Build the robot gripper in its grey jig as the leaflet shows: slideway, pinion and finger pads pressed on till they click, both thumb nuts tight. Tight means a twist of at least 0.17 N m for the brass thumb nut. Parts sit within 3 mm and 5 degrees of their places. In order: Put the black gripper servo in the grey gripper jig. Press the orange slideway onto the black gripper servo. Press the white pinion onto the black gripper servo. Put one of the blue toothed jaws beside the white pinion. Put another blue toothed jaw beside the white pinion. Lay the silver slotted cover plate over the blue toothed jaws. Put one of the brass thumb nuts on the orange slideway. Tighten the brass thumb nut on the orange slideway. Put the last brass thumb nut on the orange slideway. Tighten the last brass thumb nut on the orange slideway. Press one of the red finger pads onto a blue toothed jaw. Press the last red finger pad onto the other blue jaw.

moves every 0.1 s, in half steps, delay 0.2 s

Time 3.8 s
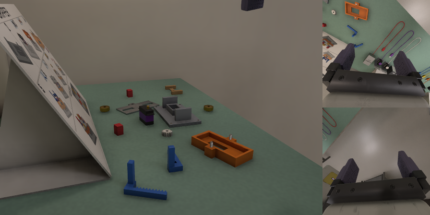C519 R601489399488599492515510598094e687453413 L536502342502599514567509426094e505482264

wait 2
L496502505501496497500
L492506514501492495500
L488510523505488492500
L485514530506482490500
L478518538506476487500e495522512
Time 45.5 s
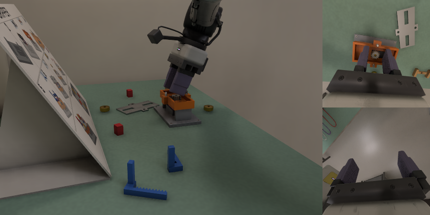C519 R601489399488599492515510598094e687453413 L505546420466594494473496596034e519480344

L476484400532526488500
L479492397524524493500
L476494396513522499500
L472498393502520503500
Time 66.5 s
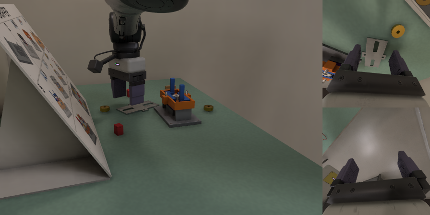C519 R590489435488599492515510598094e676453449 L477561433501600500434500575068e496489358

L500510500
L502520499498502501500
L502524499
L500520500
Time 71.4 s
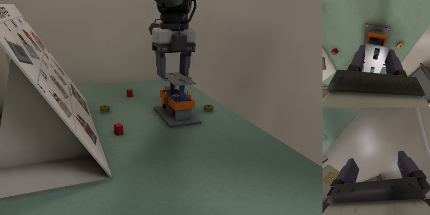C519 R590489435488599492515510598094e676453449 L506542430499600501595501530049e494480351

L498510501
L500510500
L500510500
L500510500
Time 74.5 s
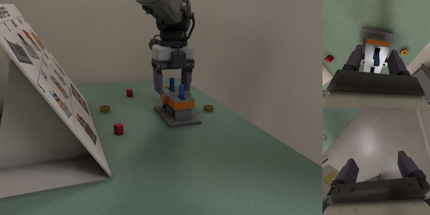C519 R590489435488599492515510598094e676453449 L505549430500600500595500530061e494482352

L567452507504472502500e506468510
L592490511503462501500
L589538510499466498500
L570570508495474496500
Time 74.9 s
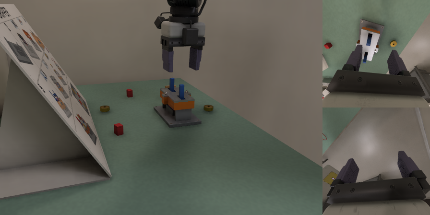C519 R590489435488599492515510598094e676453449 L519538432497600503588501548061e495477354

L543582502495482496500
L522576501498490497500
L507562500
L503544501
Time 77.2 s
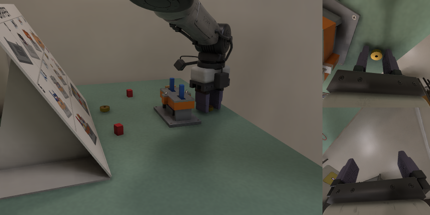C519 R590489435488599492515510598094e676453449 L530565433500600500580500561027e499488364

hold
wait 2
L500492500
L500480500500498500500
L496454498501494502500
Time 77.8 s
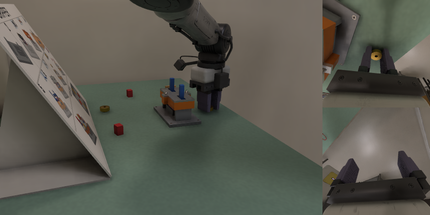C519 R590489435488599492515510598094e676453449 L530564433500600500579500561024e499488364

L489430497501486502500
L477416493505464501500
L464414486511442503500
L455430482511428503500e485472451
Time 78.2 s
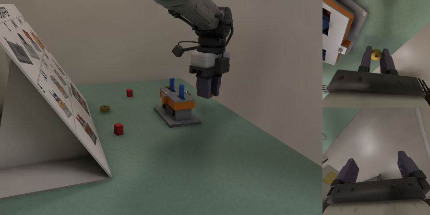C519 R590489435488599492515510598094e676453449 L527551432499600503570499572024e497482359

L452450482510424501500e488480456
L452468482508424498500e489490458
L451478480505424497500e490494459
L452488477501422495500
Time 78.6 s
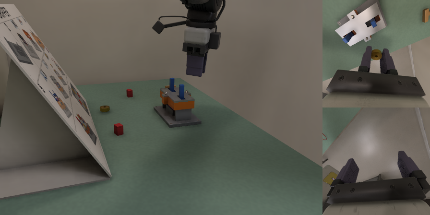C519 R590489435488599492515510598094e676453449 L516538428495599509513492599024e494478348

L453496479498422492500
L456508480495426491500
L461518481492432491500
L467530483493444492500
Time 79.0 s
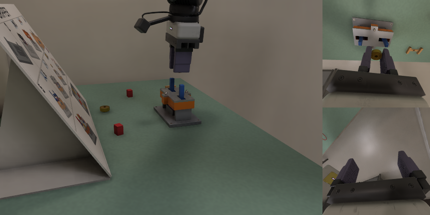C519 R590489435488599492515510598094e676453449 L506538423497600504457495590024e492479342

L476540486495458496500
L487540494496478498500
L497530499
L500514500
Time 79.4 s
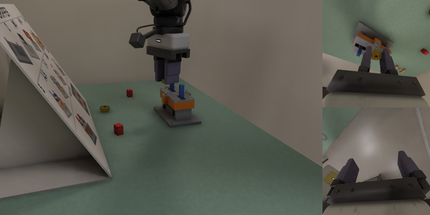C519 R590489435488599492515510598094e676453449 L501545420500600500435500576024e492482341

L500504500
hold
hold
hold
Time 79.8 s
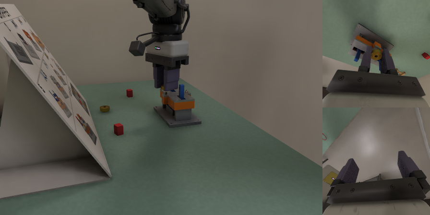C519 R590489435488599492515510598094e676453449 L501547421500600500435500576024e492483342

L500502500502498499500e500496500
L500506500e501492502
L498506501e500500500
L500504500e500504500
L500506500
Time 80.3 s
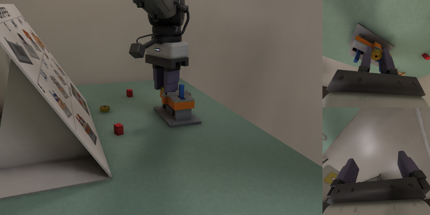C519 R590489435488599492515510598094e676453449 L501548421500600500434500576024e492482342

L501506502
hold
hold
L500502500
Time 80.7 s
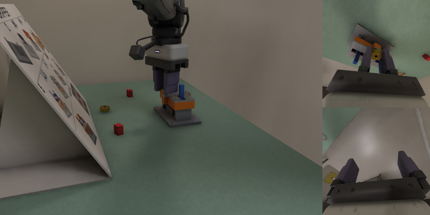C519 R590489435488599492515510598094e676453449 L501549421500600500434500576024e492482342

hold
L500502500500508500500
L500502500500550500500
L500502500500594500500
L500502500501612502500
L502502499501614502500e500498500
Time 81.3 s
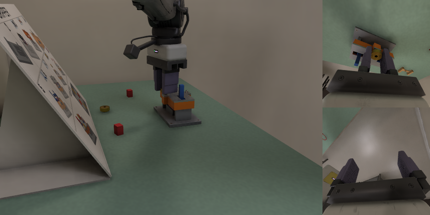C519 R590489435488599492515510598094e676453449 L501549421500600500477500597024e492483342

L502502499498614501500
L502502499498614501500
L502502499500616500500
L502502499500616500500e500500500
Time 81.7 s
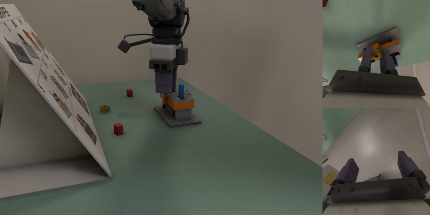C519 R590489435488599492515510598094e676453449 L501549421500600500560500580024e492483342

L502502499500616500500
L500502500500616500500
L500502500500616500500e501496502
L502502499500616500500
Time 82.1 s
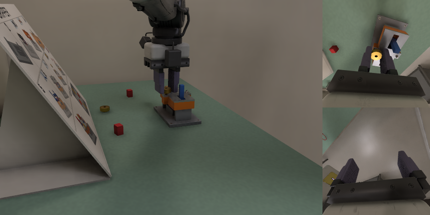C519 R590489435488599492515510598094e676453449 L501549421500600500600500504024e492484342

L502502499500614500500
L500502500500616500500
L500502500500616500500e500500500
L500502500500616500500
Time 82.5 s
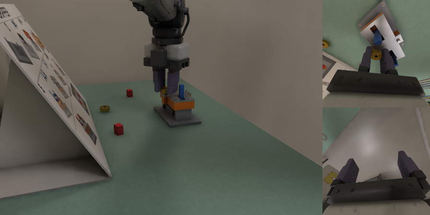C519 R590489435488599492515510598094e676453449 L501549421500600500574500433024e492484342

L500502500500616500500
L500502500500616500500e500500500
L500502500501614502500
L500502500501614502500
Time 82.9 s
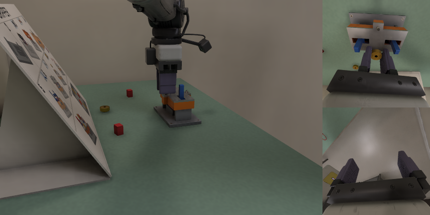C519 R590489435488599492515510598094e676453449 L501549421500600500484500401024e492484342

L500502500500616500500e501496502
L500502500500616500500
L500502500498616501500
L500502500498608501500
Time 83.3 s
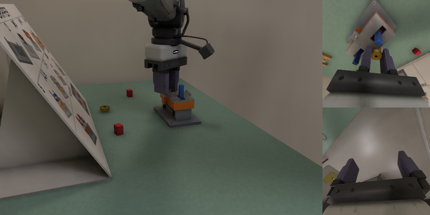C519 R590489435488599492515510598094e676454449 L501549421500600500420500440024e492484342

L500504500500566500500
L500504500500522500500
hold
hold
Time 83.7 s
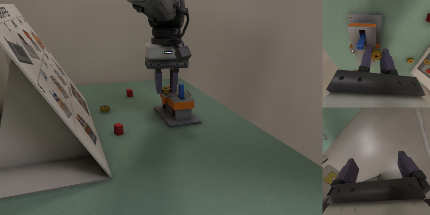C519 R590489435488599492515510598094e676453449 L501549421500600500401500488024e492484342

L500500500500500500500
hold
hold
hold
L500500500500500500510
L500500500500500500508
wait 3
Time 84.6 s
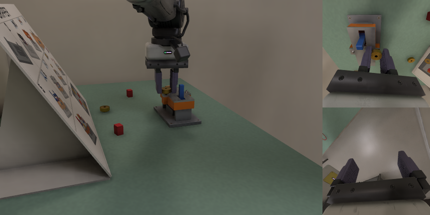C519 R590489435488599492515510598094e676453449 L501549421500600500401500489025e492484342

hold
L500500500500496500500
L500500500500458500500
L500500500500412500500
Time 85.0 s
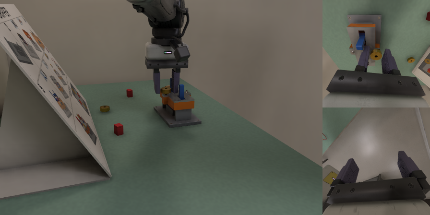C519 R590489435488599492515510598094e676453449 L501549421500600500401500483032e492484342

L502500499500390500500
L502500499500386500500e500498500
L500500500500386500500
L498500501500384500500
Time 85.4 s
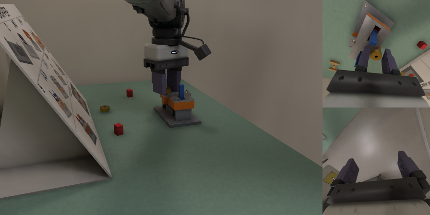C519 R590489435488599492515510598094e676453449 L502549421500600500445500416032e492485342

L500500500500384500500e501494502
L500500500500384500500
L500500500500384500500
L500500500500384500500
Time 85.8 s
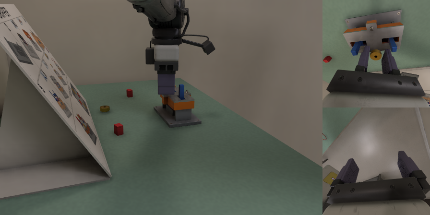C519 R590489435488599492515510598094e676453449 L501549421500600500531500405032e492484342

L500500500500386500500
L500500500500384500500e500498500
L500500500500384500500
L500500500500386500500
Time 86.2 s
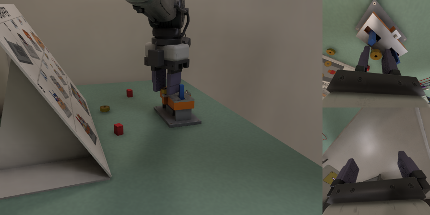C519 R590489435488599492515510598094e676453449 L501549421500600500593500463032e492484342

L499502498500386500500e501494502
L500500500500386500500
L500498500500384500500
L500500500500384500500
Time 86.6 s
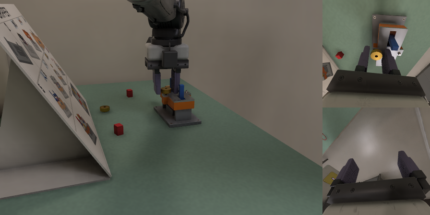C519 R590489435488599492515510598094e676453449 L501550421500600500592500538032e492484342

L500500500500384500500
L500500500500386500500e500498500
L500500500500384500500
L500500500500384500500
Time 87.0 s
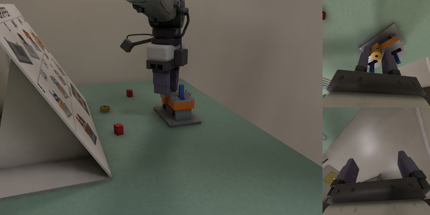C519 R590489435488599492515510598094e676453449 L501549421500600500529500596032e492484341

L500502500500386500500e501496502
L500500500500388500500
L500498500500424500500
L500500500500470500500
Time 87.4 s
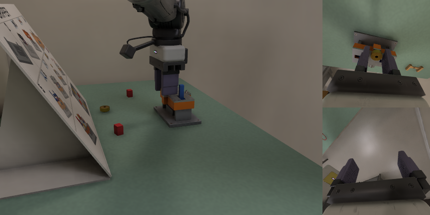C519 R590489435488599492515510598094e676454449 L501549421500600500439499579032e492484342

hold
hold
L500500500500502500468
hold
hold
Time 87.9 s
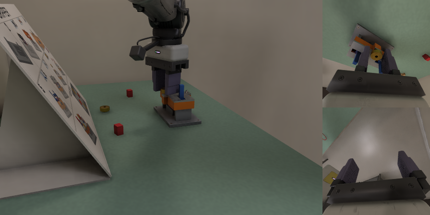C519 R590489435488599492515510598094e676454449 L501550421500600500435499576032e492484342

hold
hold
hold
L500500500500502500500
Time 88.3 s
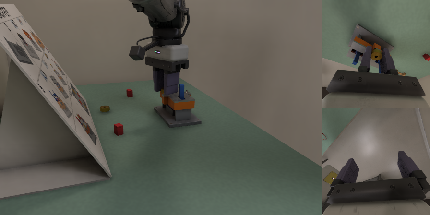C519 R590489435488599492515510598094e676454449 L501550421500600500435499576023e492484342

L500500500500536500500
L500500500500580500500
L500500500500602500500e500496500
L500500500500606500500
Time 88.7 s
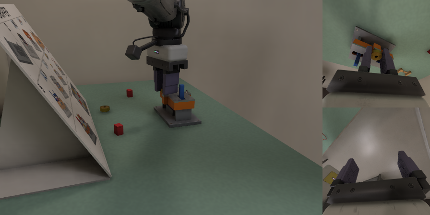C519 R590489435488599492515510598094e676454449 L501550421500600501469499595023e492484341

L500500500498606501500
L502500499498604501500
L502500499500582500500
L499500498500554500500
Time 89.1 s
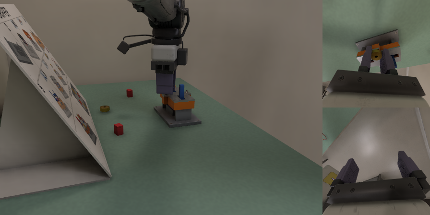C519 R590489435488599492515510598094e676453449 L501549421500600500545500589023e492484342

L499500498500540500500
L500500500500536500500e501494502
L500500500500534500500
L500500500498536501500
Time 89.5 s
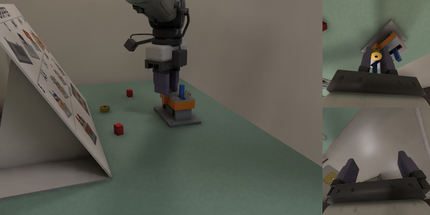C519 R590489435488599492515510598094e676453449 L501550421500600501571500570023e492484342

L500500500498560501500
L500500500500588500500
L499500498500602500500
L499500498500606500500e500498500
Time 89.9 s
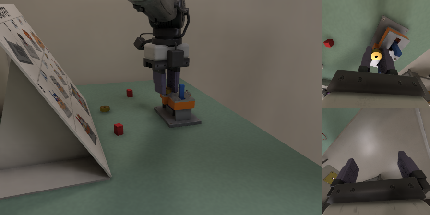C519 R590489435488599492515510598094e676453449 L501550421500600500597500525023e492484342

L500500500500606500500
L500500500500606500500
L500500500500608500500e501496502
L500500500500608500500
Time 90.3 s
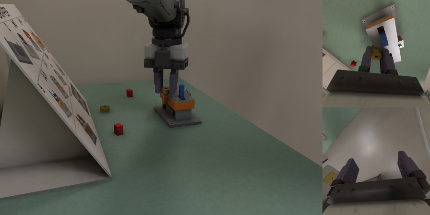C519 R590489435488599492515510598094e676453449 L501550421500600500590500455023e492485342

L500500500500608500500
L499500498500608500500
L499500498500606500500
L500500500500606500500e500498500
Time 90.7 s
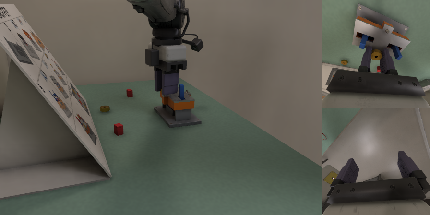C519 R590489435488599492515510598094e676454449 L501550421500600500518500402023e492485342

L500500500500606500500
L500500500500608500500
L500500500500606500500e501496502
L500500500500606500500
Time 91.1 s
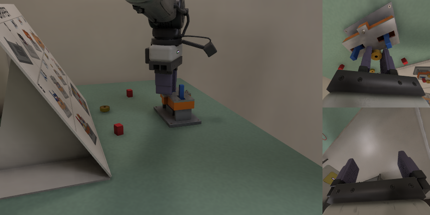C519 R590489435488599492515510598094e676453449 L501550421500600500441500419023e492485342

L500500500500608500500
L500500500500604500500
L500500500500570500500
L500500500500528500500
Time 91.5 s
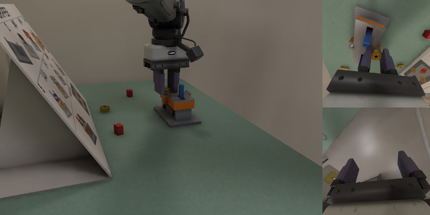C519 R590489435488599492515510598094e676454449 L501550421500600500401500483023e492485342

hold
hold
L500500500500500500510
L500500500500500500509
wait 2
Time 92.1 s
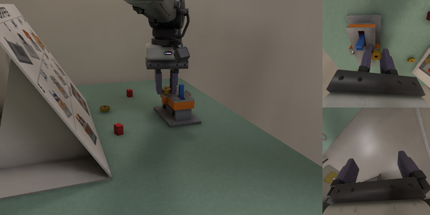C519 R590489435488599492515510598094e676454449 L501550421500600500401500489023e492485342

hold
hold
L500500500500482500500
L500500500500440500500e500496500
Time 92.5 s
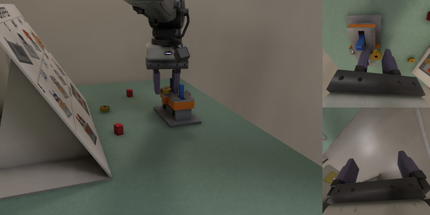C519 R590489435488599492515510598094e676454449 L501550421500600500401500487032e492485342

L500500500500408500500
L500500500500396500500
L500500500500392500500e501494502
L502500499500392500500
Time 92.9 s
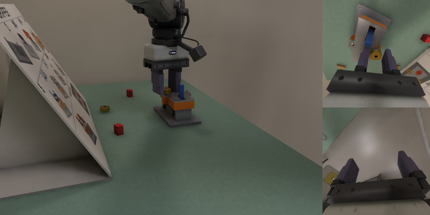C519 R590489435488599492515510598094e676453449 L501550421500600500424500435032e492485342

L500500500500394500500
L500500500500394500500
L500500500500392500500
L500500500500392500500e501494502
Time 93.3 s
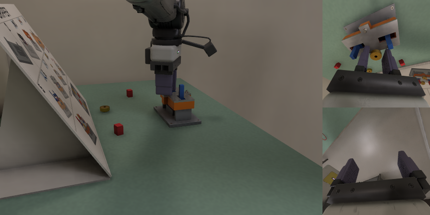C519 R590489435488599492515510598094e676453449 L501550421500600500496500400032e492485342

L500500500500394500500
L500500500500394500500
L500500500500394500500
L500500500501394502500
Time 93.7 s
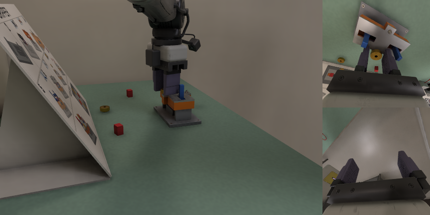C519 R590489435488599492515510598094e676454449 L501550421500600500570500429032e492484342

L500500500501394502500e500498500
L500500500500394500500
L500500500500392500500
L500500500500392500500e500498500
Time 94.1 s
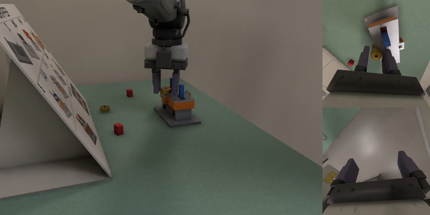C519 R590489435488599492515510598094e676453449 L501550421500600500600500502032e492484342

L500500500500394500500
L500500500500394500500
L500502500500394500500e501494502
L500500500500394500500
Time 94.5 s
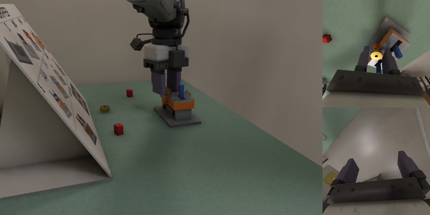C519 R590489435488599492515510598094e676453449 L501550421500600500566500575032e492484342

L500498500500392500500
L500500500500392500500
L500500500500394500500
L500500500500394500500
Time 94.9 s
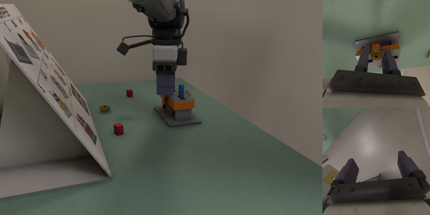C519 R590489435488599492515510598094e676453449 L501550421500600500491500600032e492484342

L500500500500412500500e501492502
L500500500500452500500
hold
hold
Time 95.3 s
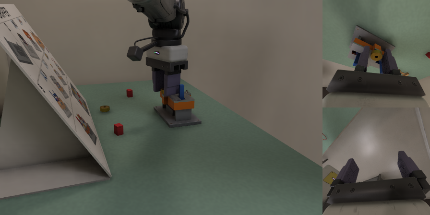C519 R590489435488599492515510598094e676454449 L501550421500600500434500576032e492483342

L502500499500500500468
hold
L500500500
hold
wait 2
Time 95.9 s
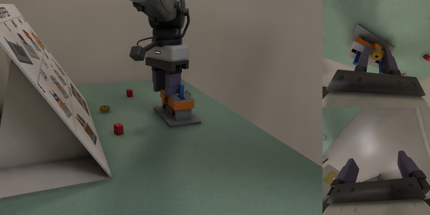C519 R590489435488599492515510598094e676453449 L501550421500600500434500575024e492483342

L500500500500504500500
L500500500500538500500
L500500500500580500500
L500500500500600500500
